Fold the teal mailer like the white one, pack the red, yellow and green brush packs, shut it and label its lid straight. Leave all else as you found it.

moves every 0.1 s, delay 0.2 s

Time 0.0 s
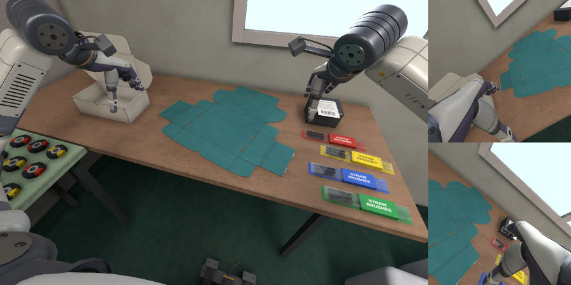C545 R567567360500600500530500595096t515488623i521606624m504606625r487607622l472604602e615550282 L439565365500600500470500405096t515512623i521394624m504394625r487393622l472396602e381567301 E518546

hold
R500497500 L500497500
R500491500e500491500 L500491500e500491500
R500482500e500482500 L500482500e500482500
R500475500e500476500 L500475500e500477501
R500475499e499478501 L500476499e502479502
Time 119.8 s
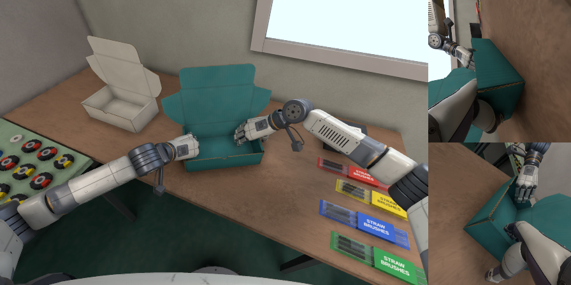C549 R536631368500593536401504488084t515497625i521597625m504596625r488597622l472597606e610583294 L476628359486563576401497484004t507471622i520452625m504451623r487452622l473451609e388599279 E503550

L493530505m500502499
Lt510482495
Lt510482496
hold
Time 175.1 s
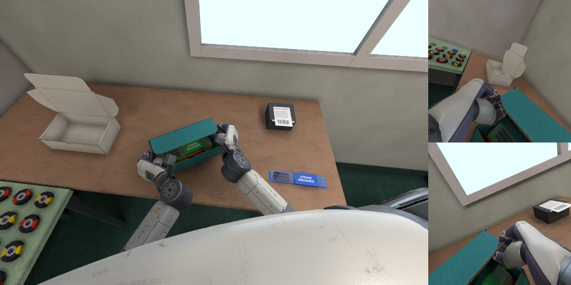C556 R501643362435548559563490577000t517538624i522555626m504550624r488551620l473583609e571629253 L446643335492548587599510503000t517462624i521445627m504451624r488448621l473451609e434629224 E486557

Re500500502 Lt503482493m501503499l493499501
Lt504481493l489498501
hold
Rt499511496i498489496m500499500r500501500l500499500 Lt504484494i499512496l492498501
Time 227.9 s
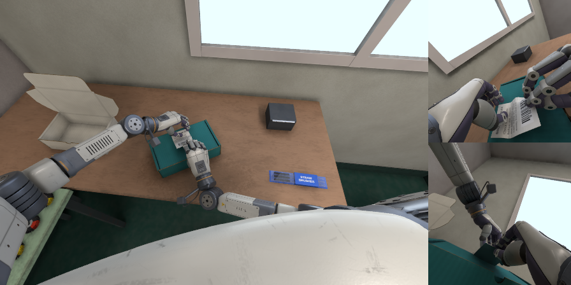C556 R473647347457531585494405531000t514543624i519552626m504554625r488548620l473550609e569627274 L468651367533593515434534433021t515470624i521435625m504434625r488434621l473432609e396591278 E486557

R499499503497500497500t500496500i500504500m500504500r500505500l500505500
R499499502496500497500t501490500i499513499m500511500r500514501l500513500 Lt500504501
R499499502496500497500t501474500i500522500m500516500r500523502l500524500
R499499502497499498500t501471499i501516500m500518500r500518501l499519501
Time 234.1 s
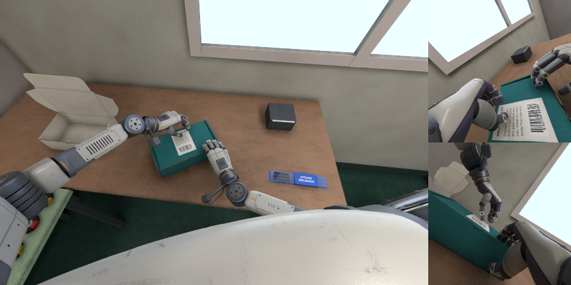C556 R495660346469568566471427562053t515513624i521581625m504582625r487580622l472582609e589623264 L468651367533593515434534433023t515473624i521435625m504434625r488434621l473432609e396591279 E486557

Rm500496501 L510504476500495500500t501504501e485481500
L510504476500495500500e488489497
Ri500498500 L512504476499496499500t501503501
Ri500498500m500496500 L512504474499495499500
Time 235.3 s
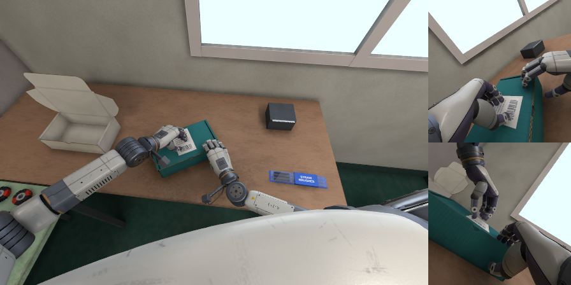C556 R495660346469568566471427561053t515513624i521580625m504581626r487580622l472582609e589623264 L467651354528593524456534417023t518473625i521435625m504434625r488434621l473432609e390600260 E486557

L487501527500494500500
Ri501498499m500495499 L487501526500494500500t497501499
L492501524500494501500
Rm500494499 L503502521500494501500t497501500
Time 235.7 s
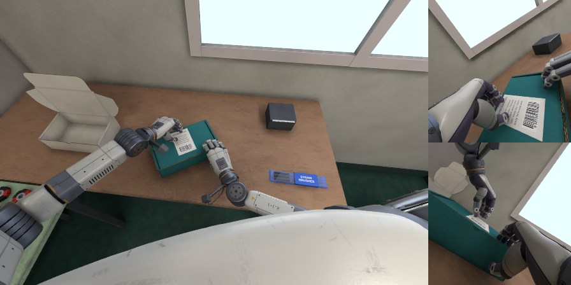C556 R494660346469568566471427561053t515513624i521580625m504581626r487580622l472582609e589623264 L462651364526593526463534413023t516473625i521435625m504434625r488434621l473432609e392600265 E486557

R500505500i500498500 L514502517500494500500
L522502515500494500500
Ri500498501 L524502508500494500500
L521502496501494500500t501500500
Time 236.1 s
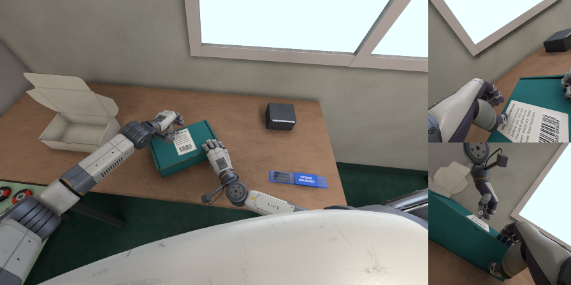C556 R495660346469568567471427561052t515513624i521580625m504581625r487580622l472582609e589623264 L464650372524593527471534410023t513473624i521435625m504434625r488434621l473432609e399603269 E486557

L516502484501494500500
L513502477500494500500t502501501
Rm500493500 L511502475500494500500t502501501
Ri499498500 L511502475500494500500t502501501
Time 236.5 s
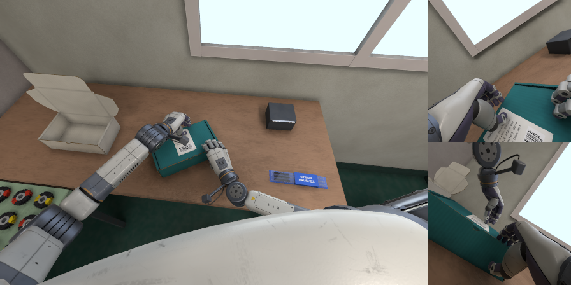C556 R495660346469568566471426561052t515513624i521580626m504581625r487580622l472582609e589623264 L472651369521593530478534408021t513471624i521435625m504434625r488434621l473432609e408611266 E486557

L511502474500495500500
L512502474500495500500
Rm501493499 L509502480500495500500t501502500e508509481
L505501490t501503500e504504491
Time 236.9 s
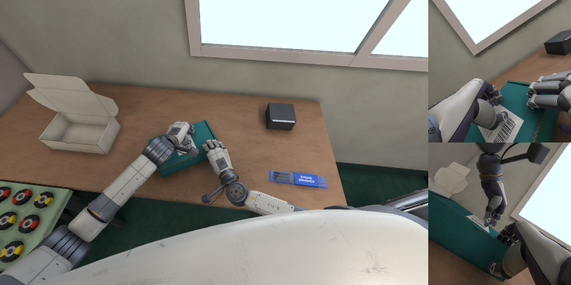C556 R494660346469568567471426561052t515513624i521580626m504581626r487580622l472582609e589623264 L476651358518593531486534407021t515470625i521435625m504434625r488434621l473432609e413618256 E486557

Ri500498500
Lt500502500
hold
hold
Lt499501500
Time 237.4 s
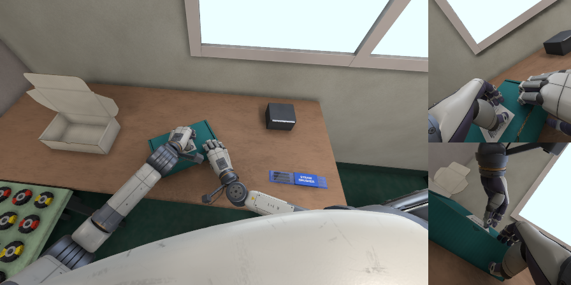C556 R495660346469568567471426561052t515513624i521580626m504581625r487580622l472582609e589623264 L478651354517593532489534407023t516472624i521435625m504434625r488434621l473432609e415621251 E486557

Rm500493499 L500502501
hold
Ri500499499
hold
Rm500492499 Lt499500500
R500504500t500496500i500503500m500496499r500505500l501502500 L499501501t499506501i500494500m500494500r500494500l500494500
R503495499i500504500m501497499 L497492500t499519500i500483500m500485500r500489500l500486500
R507484498m501498499l500502500 L494480498500501500500t499522500i500485500m500485500r500488500
R513474497m500501500l500503500 L484470494500504500500t500514500r500490500
R520472496i500501501m499505501 L473466490500508500500t500502500l500496500
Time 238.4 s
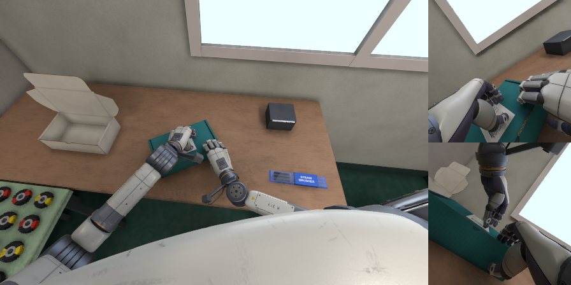C556 R495660346469568566470427562055t515511624i521583625m504579625r487584622l473584609e589622264 L478650354517593532489534406036t515478625i521427625m504427625r488428621l473425609e415621251 E486557

R523473496m499505501l500501500 L467466488500510500500t500497500
R523475497 L465468488500511499500
R523478498 L463471488500511499500e448459493
R524481499 L460474488500511500500t500499500
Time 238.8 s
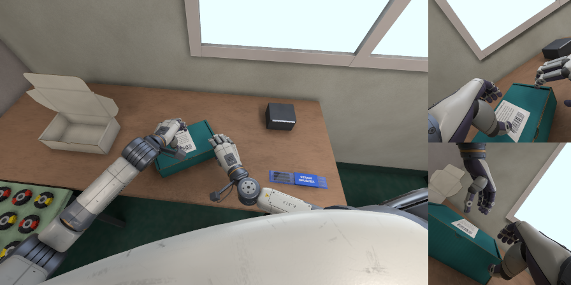C556 R503648344469569565470428562059t515510624i521585626m504583625r487585622l473587609e599618262 L468637350520593530480534408057t515490625i521418625m504418625r488418621l473416609e400613251 E486557

R523483500 L458476487500511500500
R522484500 L460478487500510500500
R514489500 L473485492500506500500
L490495497499502499500
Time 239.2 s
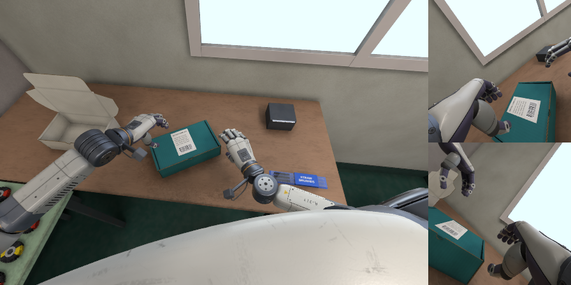C557 R513640344469569565470428562060t515510624i521585626m504584625r487585622l473587609e609610261 L452626344525593527466534413055t515489624i521418625m504418625r488418621l473416609e379594246 E486557

R501501500
L501501501
hold
hold
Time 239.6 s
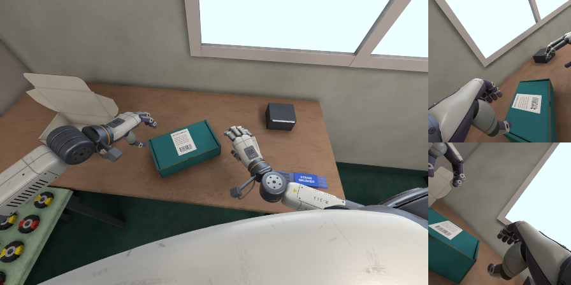C556 R516637344469569565470427562060t515510624i521585626m504584625r487585622l473587609e613607261 L445622342527593525461534414055t515488624i521418625m504418625r488418621l473416609e373586243 E486557

L500500499
R499500500
hold
hold
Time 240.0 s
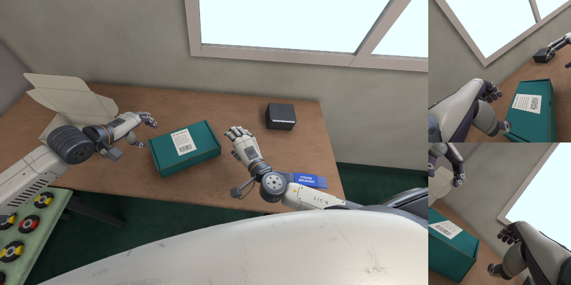C556 R516637344469569566470427562060t515510624i521585626m504584625r487585622l473587609e613607261 L445622342527593525461534414055t515488624i521418625m504418625r488418621l473416609e373587243 E486557

hold
hold
hold
hold
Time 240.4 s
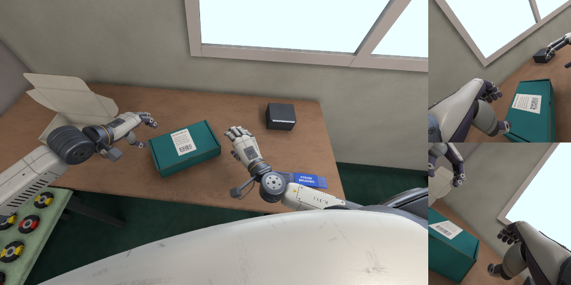C557 R516637344469569566470427562060t515510624i521585626m504584625r487585622l473587609e612607261 L445622342527593525462534414055t515488624i521418625m504418625r488418621l473416609e373587243 E486557

hold
hold
hold
hold
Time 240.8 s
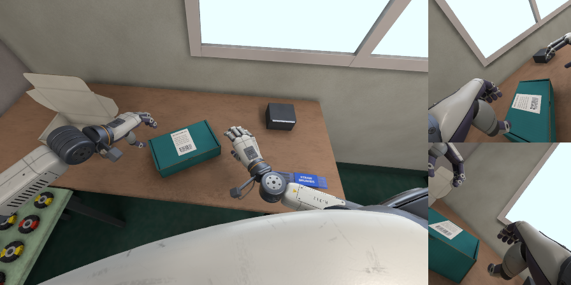C557 R516637344469569566470427562060t515510624i521585626m504584625r487585622l473587609e612607261 L445622342527593525462534414055t515488624i521418625m504418625r488418621l473416609e373587243 E486557

done
